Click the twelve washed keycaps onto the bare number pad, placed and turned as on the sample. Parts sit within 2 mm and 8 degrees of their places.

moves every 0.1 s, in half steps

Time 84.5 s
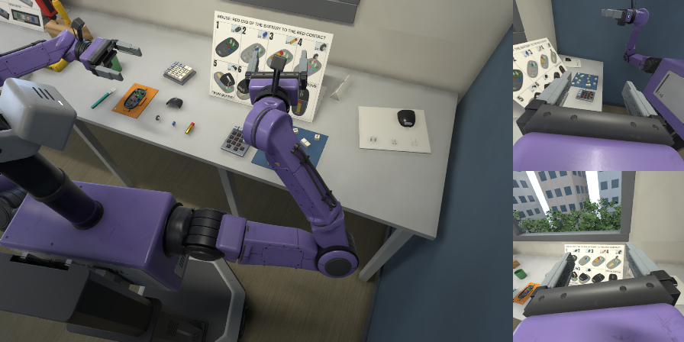C559 R508618399514507599599494486094e535681309 L402651441593507464464503407094e308631390

hold
B500500497
B499500490
B499500479
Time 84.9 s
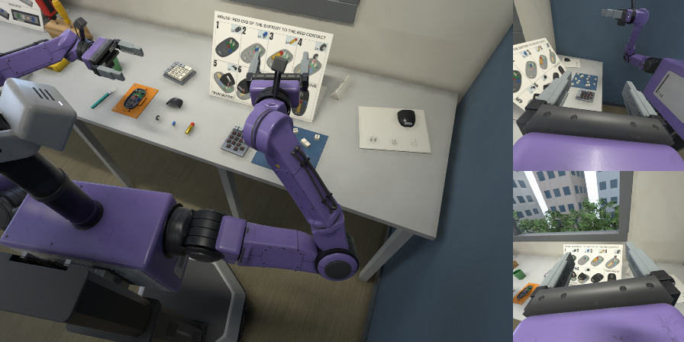C559 R509618397516507598599494484094e534681307 L404651441592507462462503408094e309631391

R503500497 B498500468
L504500498 B498500459
R503500497 B497500450
B497500442
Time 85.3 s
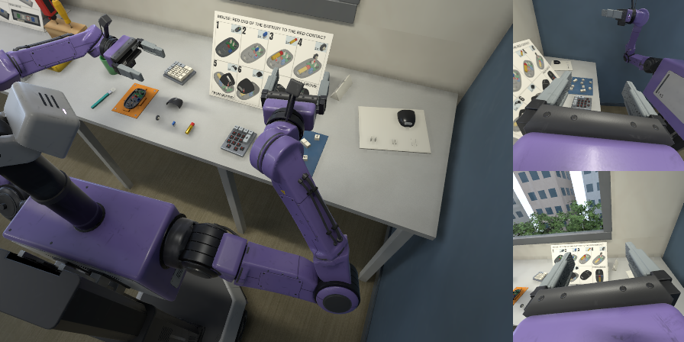C559 R520618381529507595596494471094e533681290 L422651438587507450450503413094e319631400

B496500435
L501498499 B496500430
R500500497 B496500425
B496500422
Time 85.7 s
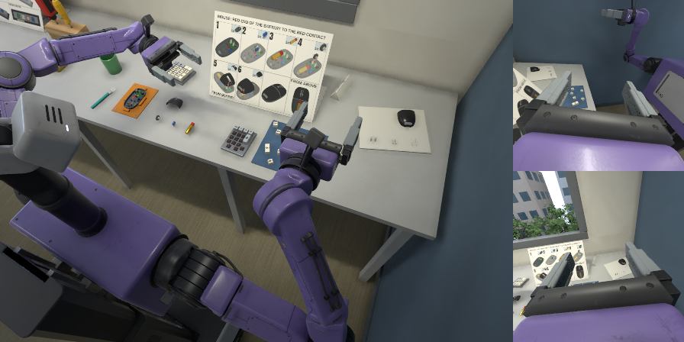C559 R531618351549507587587495451094e525681261 L448651428574507433433503426094e339631413

B495500420
L500500500 B495500419
B496500420
B496500423
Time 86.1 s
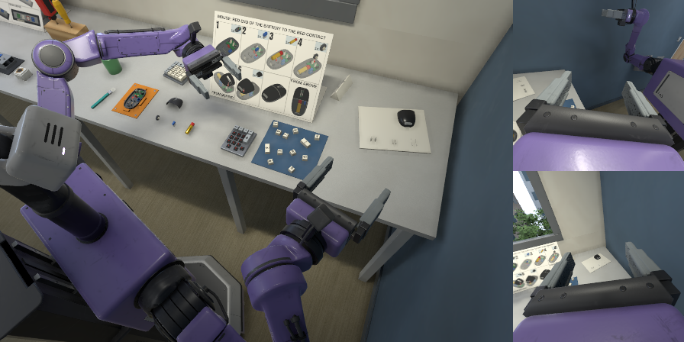C559 R536618317568507573573495432094e509681231 L474651411556507417417503444094e365631423

B496500427
B496500431
B496500437
B496500445
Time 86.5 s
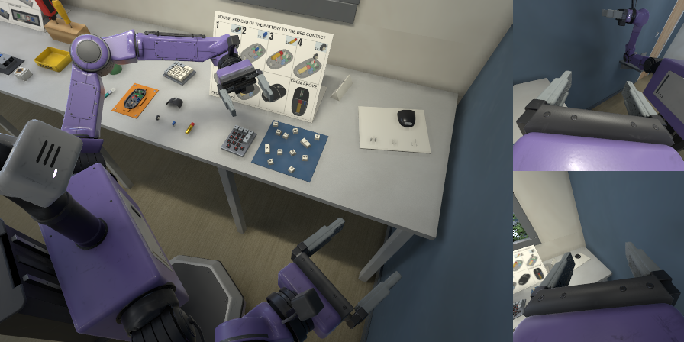C559 R534618287581507558558495419094e489681208 L492651393538507408407503462094e388631426

B497500454
B498500463
R500500503 L497500503 B499500473
R502500504 B499500483
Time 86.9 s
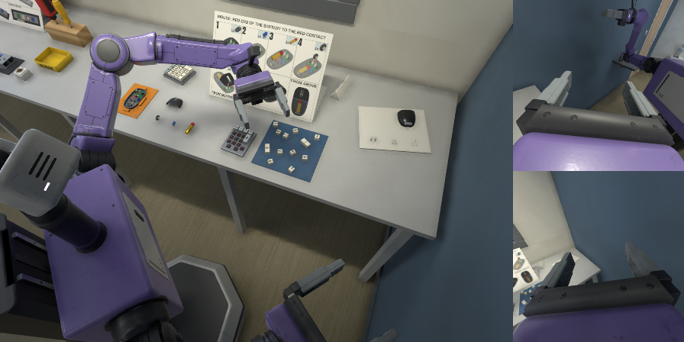C559 R531618273587507549549495413094e476681197 L500651382528507404404503472094e402631426

L497500503
hold
hold
hold
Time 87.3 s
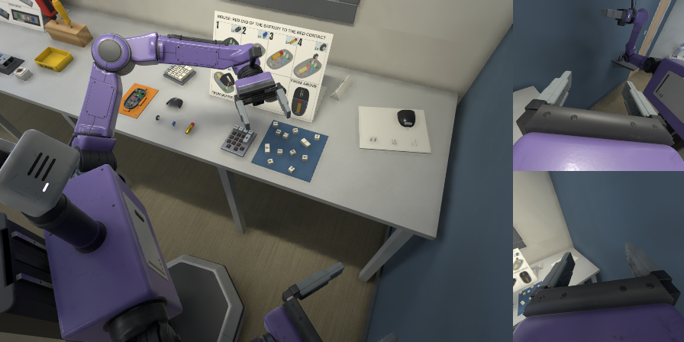C559 R531618273587507548549494413094e475681196 L500651382528507404404503472094e403631426

R500500500
hold
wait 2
L506496503499496499500
L517492505494492495500
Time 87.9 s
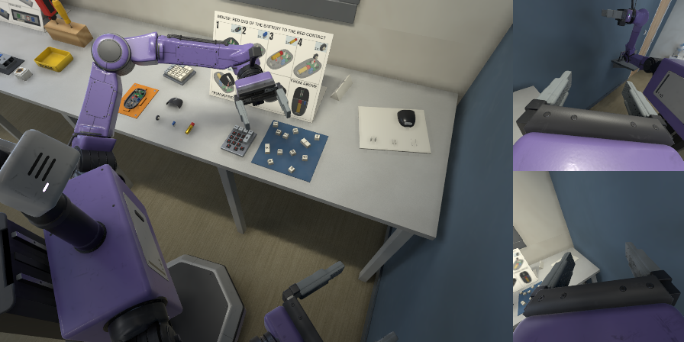C559 R531618273587507549549494413094e475681196 L500651382528507404404503472094e402631426

L530486508491484489500
L545480516486476485500
L557474524485466484500e496518513
L569472537482458481500e495524517
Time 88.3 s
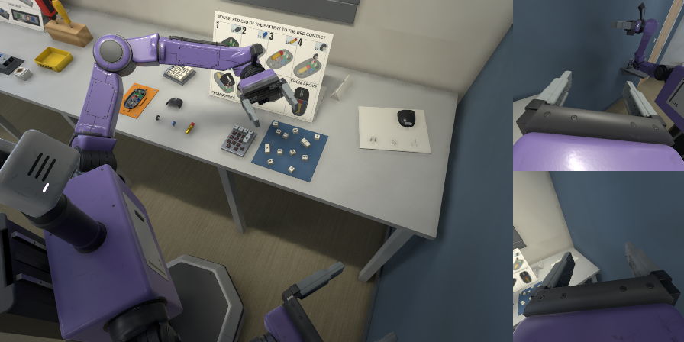C559 R531618273587507549549494413094e475681196 L507648384540498408409507460094e403633427

L576472550483450480500e494528519
L584478568485440481500e493530520
L588488584486434485500e490532520
L586502601491428492500e488536522
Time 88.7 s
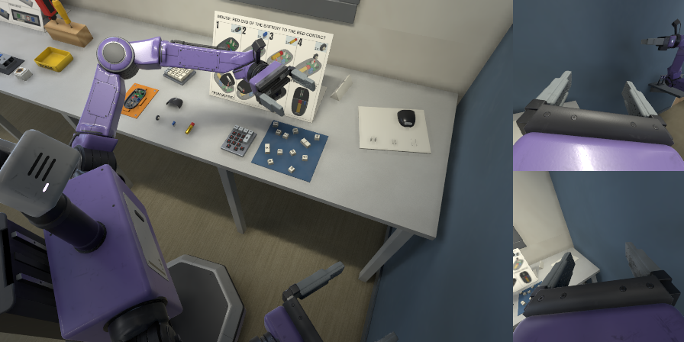C559 R531618273587507549549494413094e475681196 L520644393565485426426512433094e402638430

L580520617494424500500e488538522
R500500500 L569540629499422510500e486540522
L556562633503424521500e483542522
L537586632508428534500e481542521
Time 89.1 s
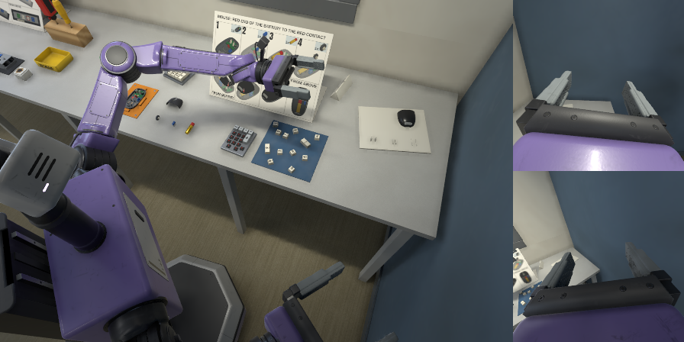C559 R531618273587507549549495413094e475681196 L533649414591486460461509408094e400644433

L518606624509436543500
L498622613511446553500
L478632596510458560500e480538517
L460636577512468564500e478536515
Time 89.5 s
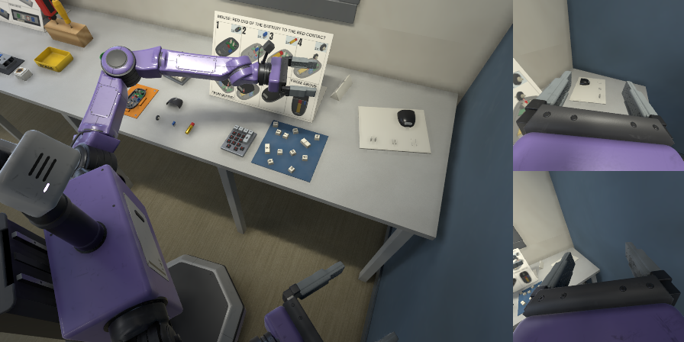C559 R531618273587507549549494413094e475681196 L535668433599514492491509401094e397650436

L445636555508480566500e478540515
L434626538506490565500e479530511
L428616521501500562500e481528510
L425602506496506558500e481522507
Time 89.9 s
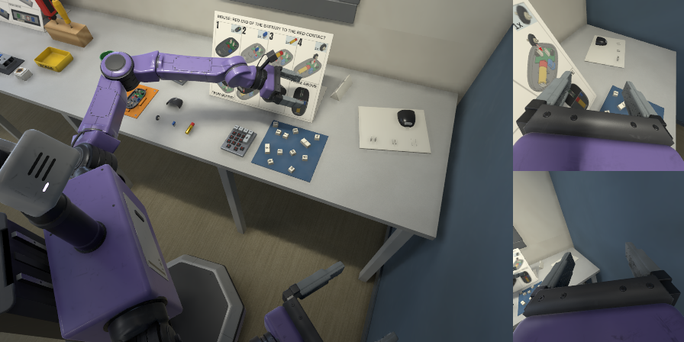C559 R531618273587507549549494413094e475681196 L525690441587549502496511401094e393656439

L426588496493508553500e483524507
L432570492493510544500e485520505
L439554491491510537500e489514503
L450542493490508529500e490508502
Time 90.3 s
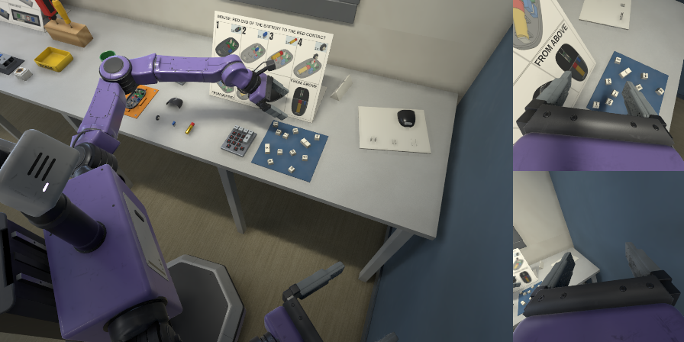C559 R531618273587507549549494413094e475681196 L513703440571570495488505401094e390660440

L463528494493506520500e493508502
L478518494496504513500
hold
L496502499
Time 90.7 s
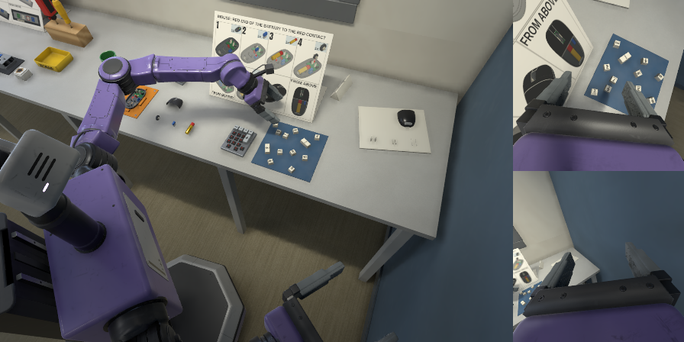C559 R531618273587507549549494413094e475681196 L508707439564576491485501401094e389661440

L499500499499500501500
hold
hold
L501502501500500500460
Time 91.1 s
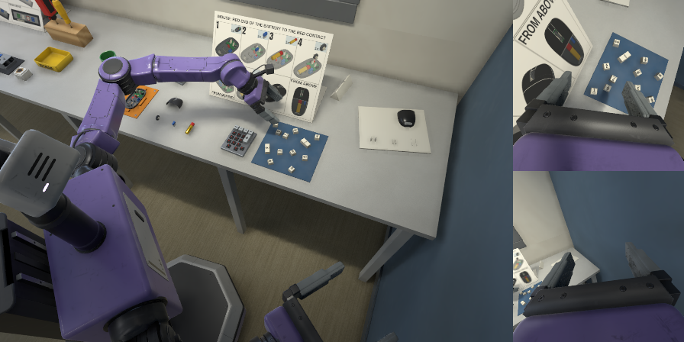C559 R531618273587507549549494413094e475681196 L508707439563577490485500401094e389661440

L501514501500500500460
L501532501500500500460
L500548500500500500470
L500558500
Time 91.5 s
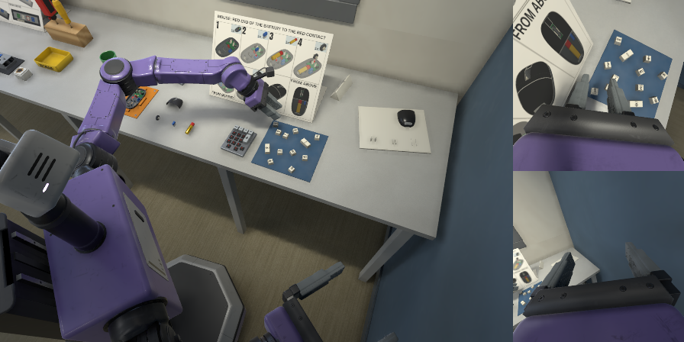C559 R531618273587507549549494413094e475681196 L508711439563577490485500401028e390662440

L500558500
L500554500500500500495
L500544500
L500532500
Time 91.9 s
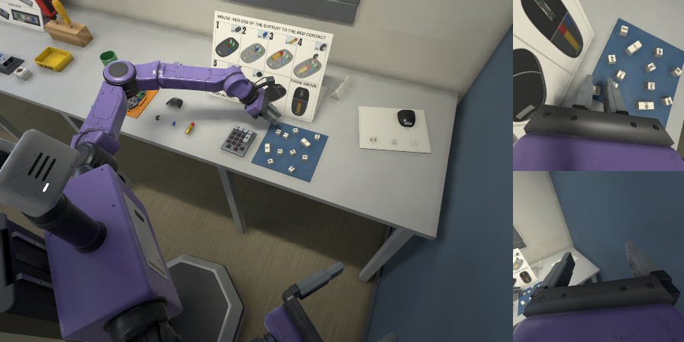C559 R531618273587507549549494413094e475681196 L508720439563577490485500401023e391665440

L500520500
L500512500
hold
hold
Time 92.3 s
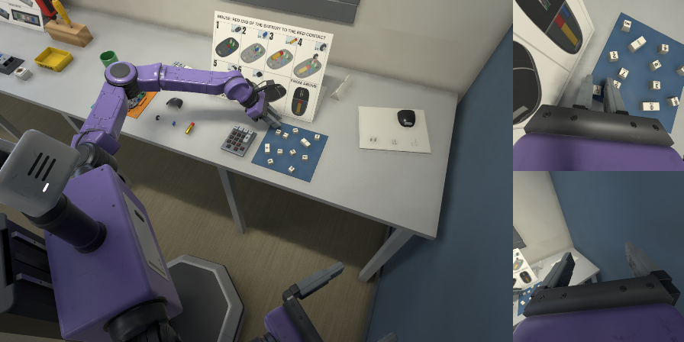C559 R531618273587507549549494413094e475681196 L508723439563577490485500401023e391666440

hold
hold
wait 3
L500500500500500500487
hold
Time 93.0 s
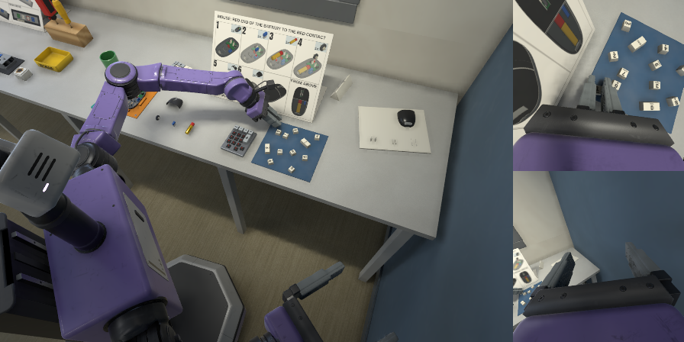C559 R531618273587507549549494413094e475681196 L508723439563577490485500401015e391666440

L499500499
hold
L499490501500498500494
L499476501500498500504
L490456496499492499500
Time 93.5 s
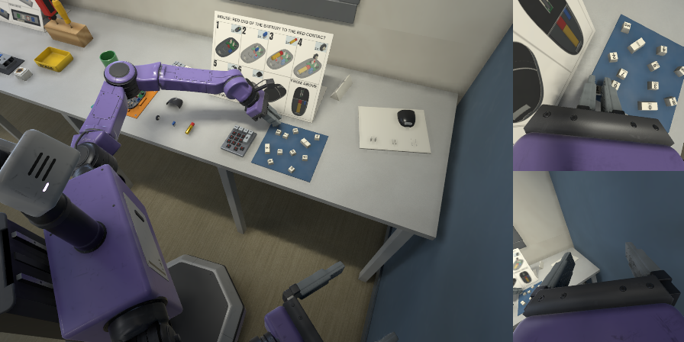C559 R531618273587507549549494413094e475681196 L508721440563577491486500401015e391665440

L474438490500478500500
L454436483500462500500
L436448478500446500500
L419466473500432500500
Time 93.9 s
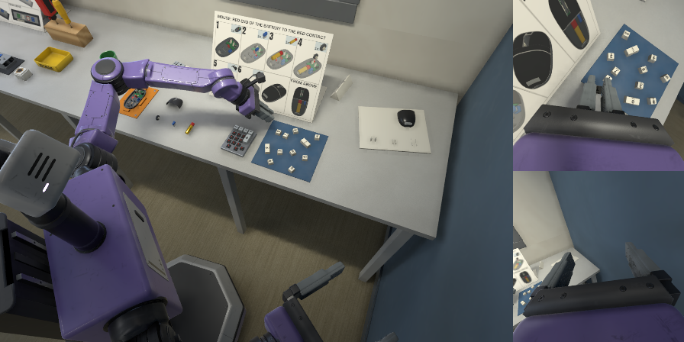C559 R531618273587507549549494413094e475681196 L500711437564577505508500400015e383662440

L405480468500418500500
L388488464500404500500
L372494458500392500500
L370502456500390500500e507486498
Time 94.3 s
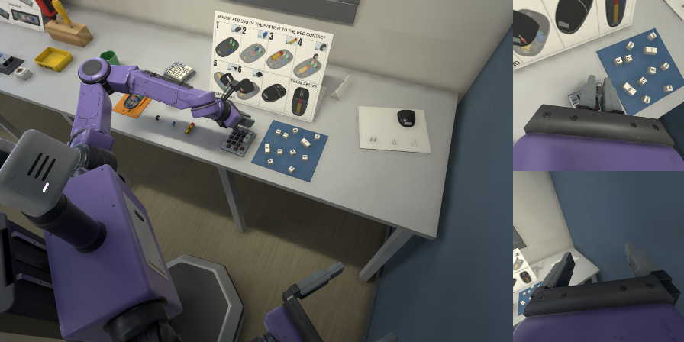C559 R531618273587507549549494413094e475681196 L481710430552577537559499419015e374661440

L379512459501398499500e528482498
L405522468501420501500
L439528481501448501500
L468526490
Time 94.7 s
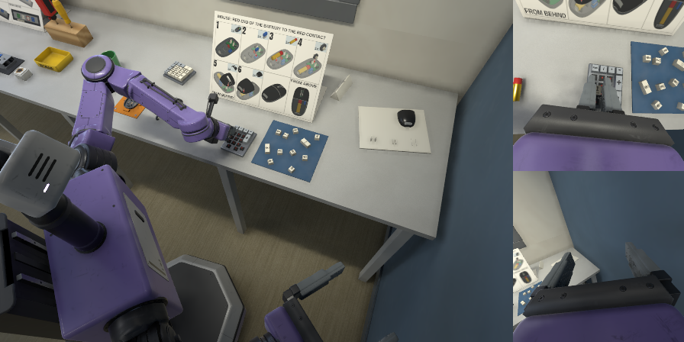C559 R531618273587507549549495413094e475681196 L467713426532576556587499451015e378658440

L487518496500488503500
hold
L499502499
hold
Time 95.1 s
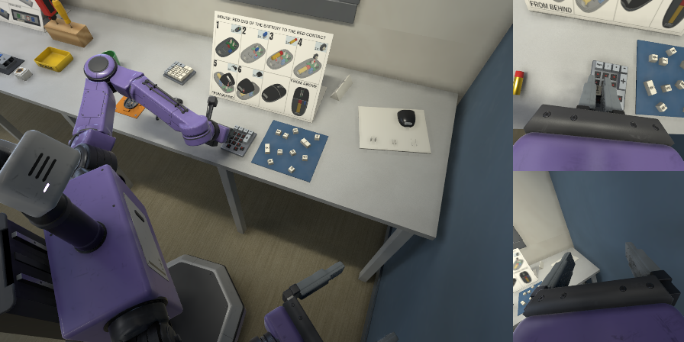C559 R531618273587507549549494413094e475681196 L466714425530577557589500454015e380658440

hold
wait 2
L499512501
L499522501
L499528501
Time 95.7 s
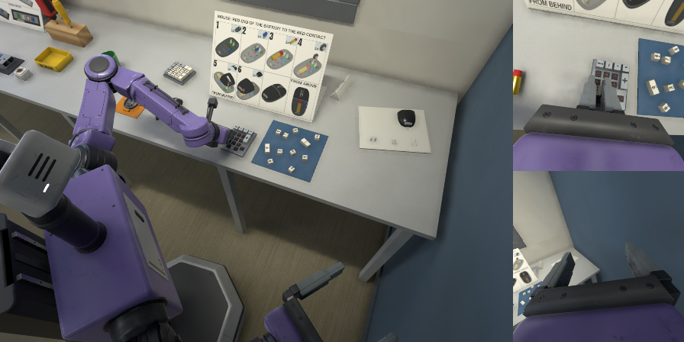C559 R531618273587507549549494413094e475681196 L465717425530577557589500454015e380658440

L500528500
L499524499
L500520500
L500518500
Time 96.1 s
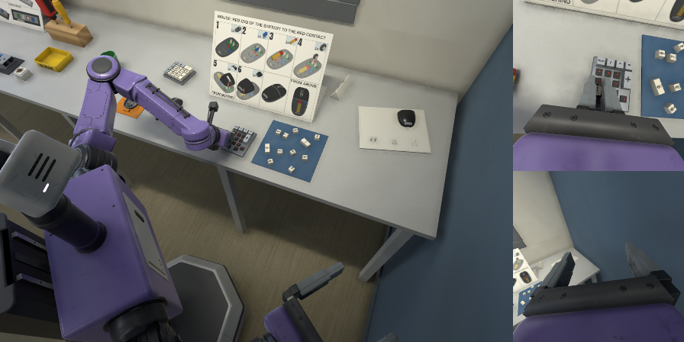C559 R531618272587507549549495413094e475681196 L465720425530576557589500454015e381659440

L499520499
L500520500
hold
L500510500
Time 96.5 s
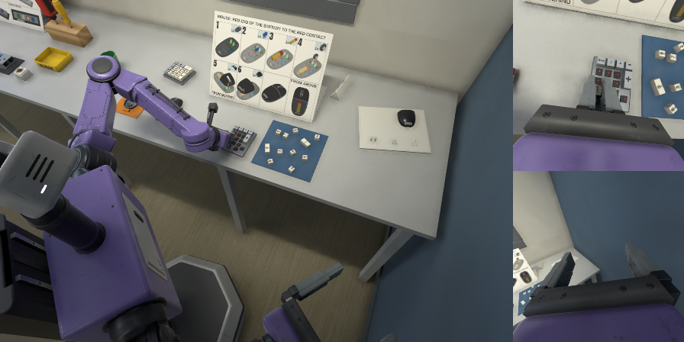C559 R530618272587506549549495413094e475681196 L465720425531575558589500454015e381659440

L500502500
hold
hold
L499500499
hold
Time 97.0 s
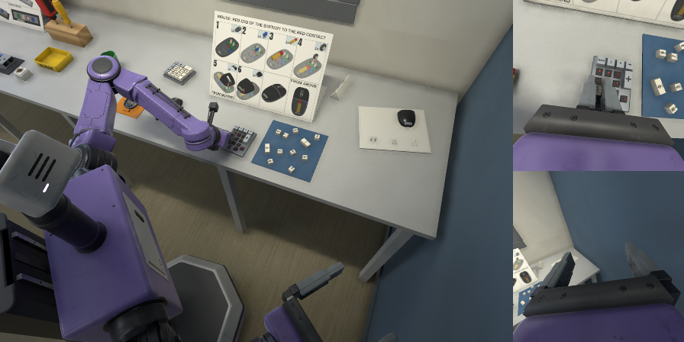C559 R531618273587507549549494413094e475681196 L465720425530576557589500454015e381659440

hold
L500500500500500500510
L500500500500500500506
L500500500
hold
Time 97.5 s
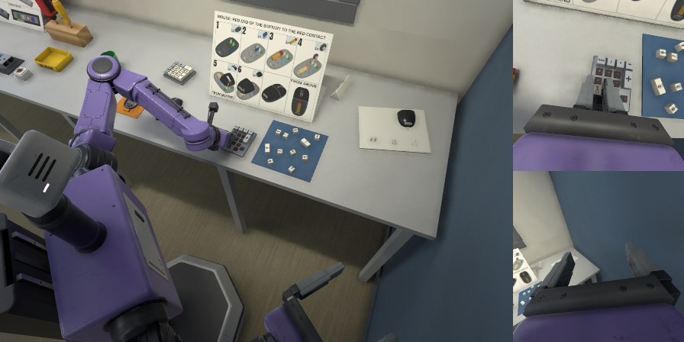C559 R531618273587507549549494413094e475681196 L465720425530576557589500454021e381659440

L500498500
L503482500500498500500
L512466495500496500500
L549456487500486500500
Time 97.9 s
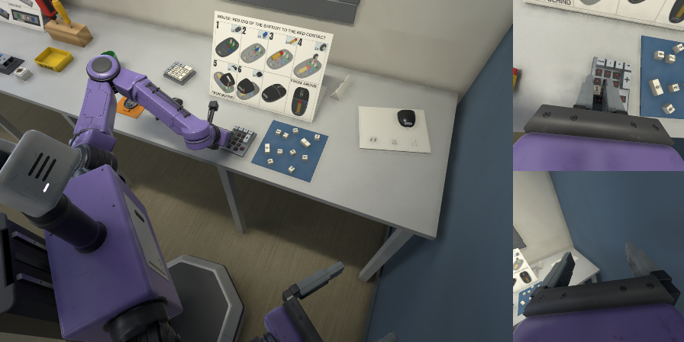C559 R531618273587507549549494413094e475681196 L466718425529577557589500454021e382658440

L588454477500478500500
L621466466500468500500
L638482457499464499500
L645498452499462499500
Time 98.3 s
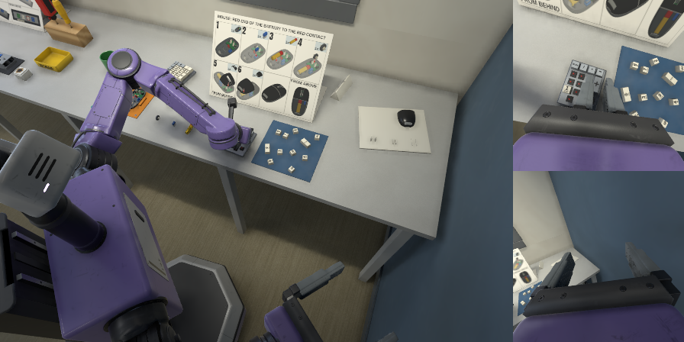C559 R531618273587507548549494413094e475681196 L483712421519577561595500469021e405650434

L643512454499462499500
L625536459499468499500
L600554466499474499500
L563560481
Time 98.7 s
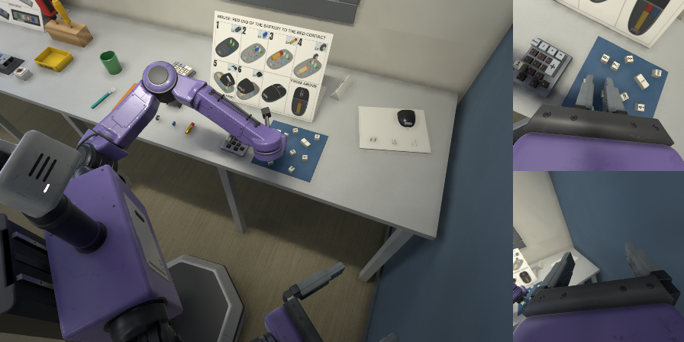C559 R531618272587507548549495413094e475681196 L505716414507577563599501489021e430653420

L531552493
L508532500
L501516501
hold
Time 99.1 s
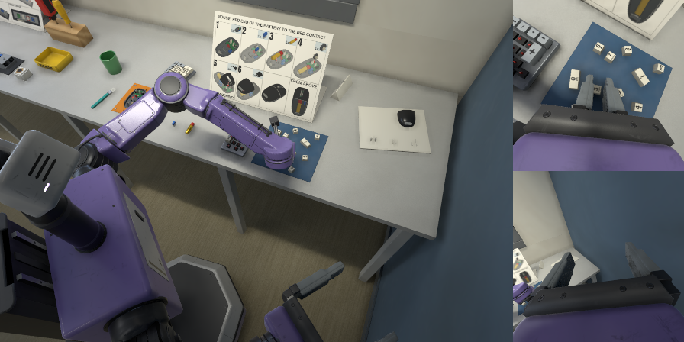C559 R531618273587507549549494413094e475681196 L508723412505577563600500492021e435658417

L500502500500500500500
hold
hold
hold
L500500500500500500489
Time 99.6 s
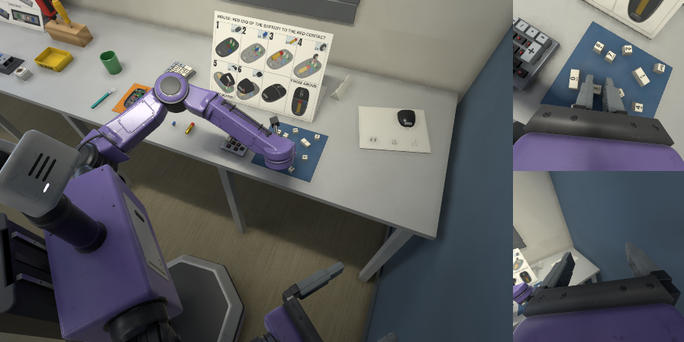C559 R531618273587507549549494413094e475681196 L508723412505577563600500492021e435658417

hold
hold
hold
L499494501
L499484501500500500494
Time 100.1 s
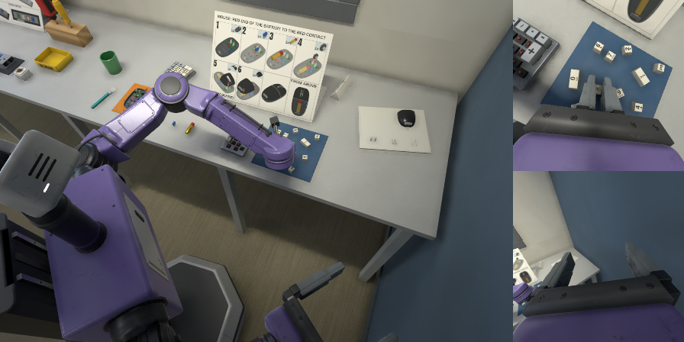C559 R531618273587507549549494413094e475681196 L508723412505577563600500492015e435658417

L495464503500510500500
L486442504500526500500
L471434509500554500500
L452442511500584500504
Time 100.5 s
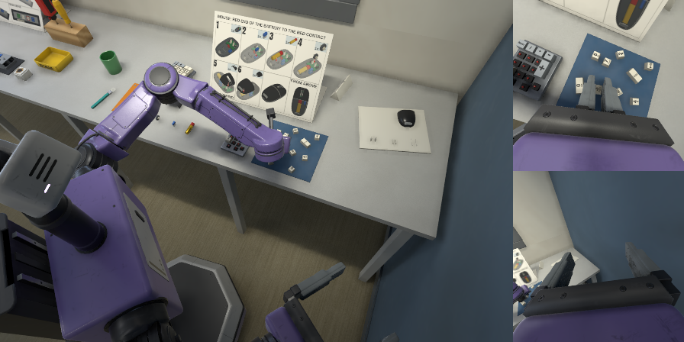C559 R531618272587507549549495413094e475681196 L506714413517577561596500473016e429653421

L438460515500608500500e332508604
L430476512500622500500
L427486510500624500500
L427494507500624500500
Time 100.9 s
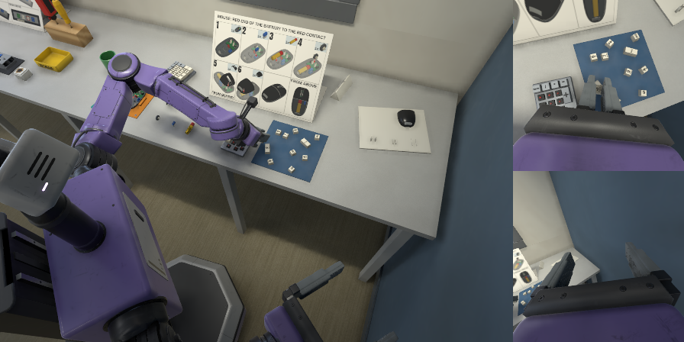C559 R531618273587507549549494413094e475681196 L494710416552578536557501418015e399656437

L431496505500616497500
L437500505499604499500
L444502506499590499500
L451506507499582499500
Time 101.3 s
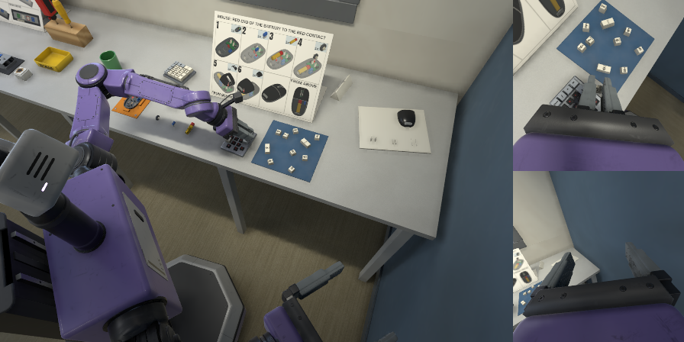C559 R531618273587507549549494413094e475681196 L484710416563578501501501400015e370665440

L456508507499572499500
L461510505499566499500
L466512505499556499500
L472518504499546499500
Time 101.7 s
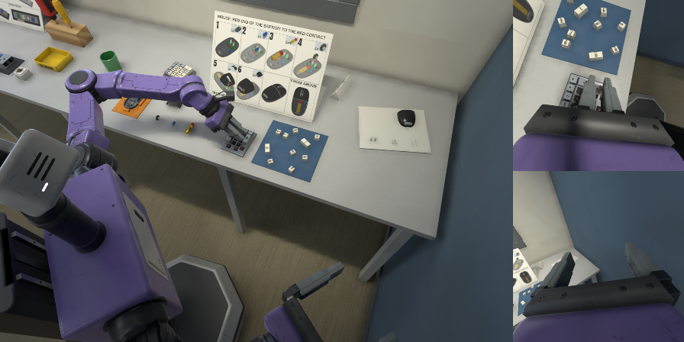C559 R531618273587507549549494413094e475681196 L477711417560577478465500406015e361669438

L479522503499534499500
L485526502499520501500
L492522500
hold
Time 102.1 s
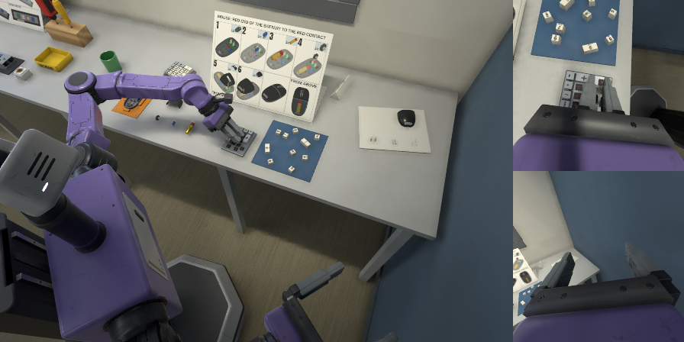C559 R531618273587507549549494413094e475681196 L475715417557577470454500411015e360670437

L500506500
hold
hold
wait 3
L501508499
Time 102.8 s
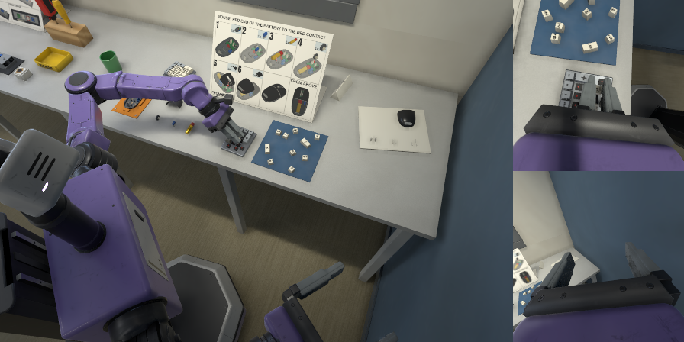C559 R531618273587507549549494413094e475681196 L475716417557577470454500411015e360670437

L501514499500502500500
L501520499
L500518500
L500518500
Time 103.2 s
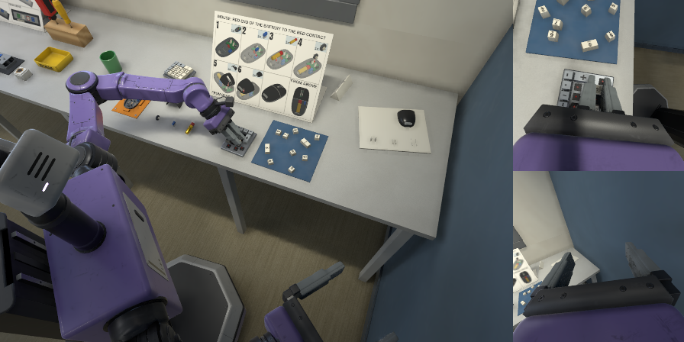C559 R531618273587507549549494413094e475681196 L475719417556577470453500412015e360670437

L500518500
L500516500
L500516500
L500518500
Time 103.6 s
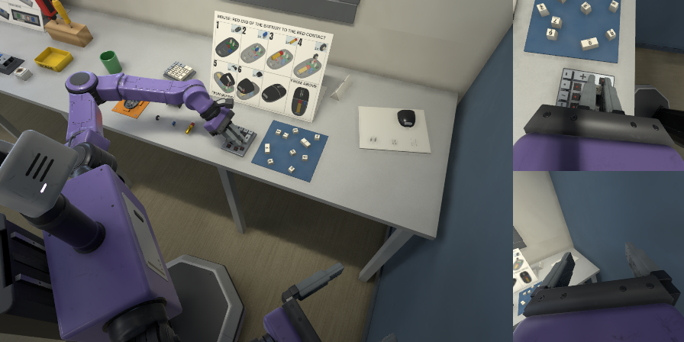C559 R531618272587507549549495413094e475681196 L475720417557576470453500412015e360670437

L500516500
L500508500
L500500500
hold
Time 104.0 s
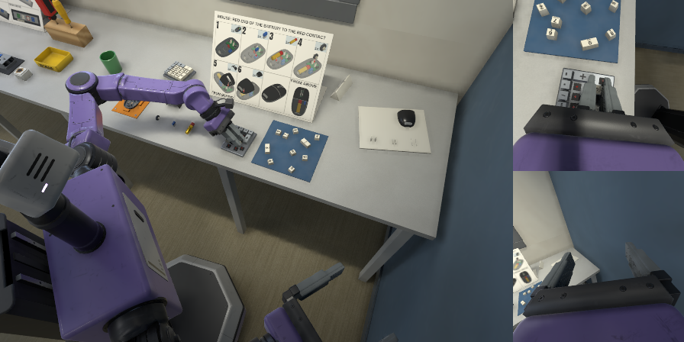C559 R531618273587507549549495413094e475681196 L475720417557577470453500412015e360670437

hold
L500498500
hold
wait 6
L500496500501500499510
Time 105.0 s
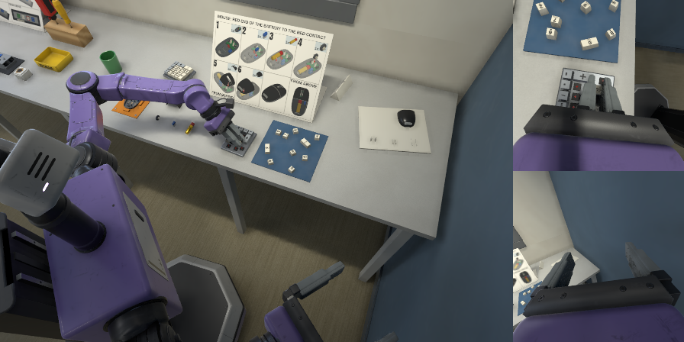C559 R531618273587507549549494413094e475681196 L475720417556577470453499412015e360670438

L500496500501500499506
hold
hold
L500496500
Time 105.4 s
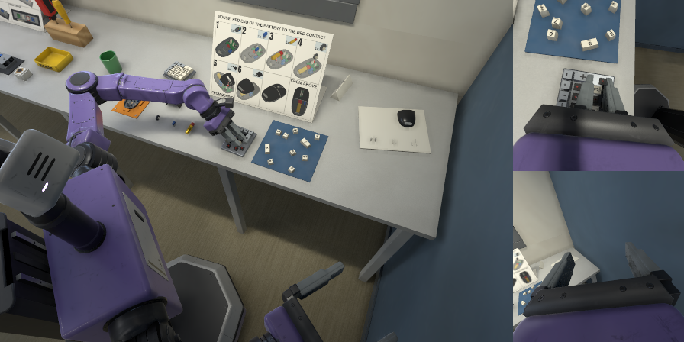C559 R531618273587507549549494413094e475681196 L475719417557577470453500412021e360670437

L500486500499498501500
L506476503499490501500
L519468506500478503500
L530468511500464503503
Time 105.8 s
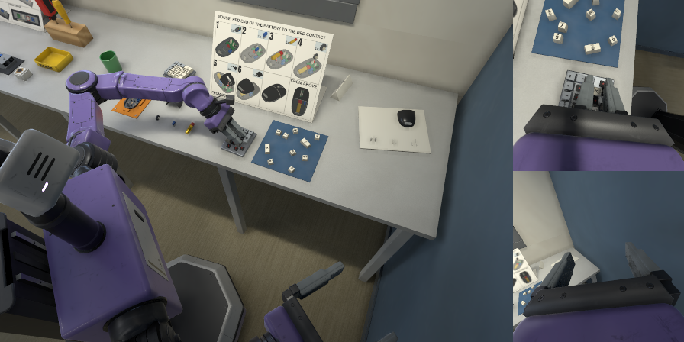C559 R531618273587507549549494413094e475681196 L477716418558577474460500408022e361669438

L545472516502448504500
L552480520502436504500
L561486522502426504500
L567490525500416506500e587472514
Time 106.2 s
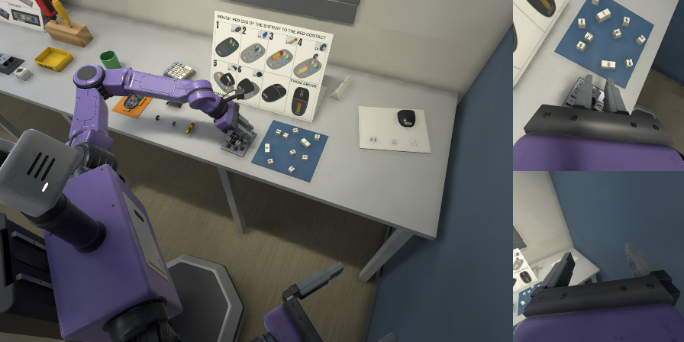C559 R531618273587507549549494413094e475681196 L485712421561579497496499400024e368666439

L574492528500406506500
L581494532499394507500
L590496535499384507500
L593500537497376506500
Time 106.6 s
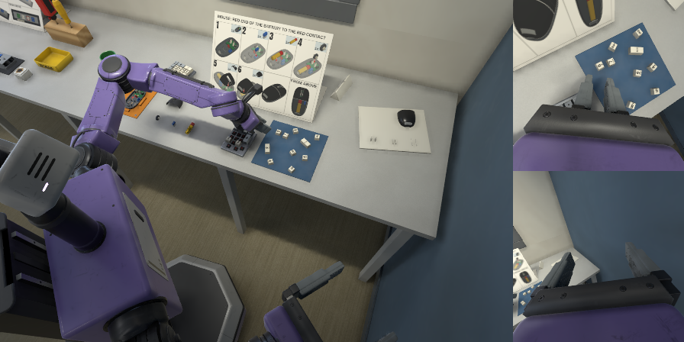C559 R531618273587507548549494413094e475681196 L499712427548583530553499416024e390659440

L593504535496372504500
L590508532495372506500
L585512528493376505500
L576518523495390503500
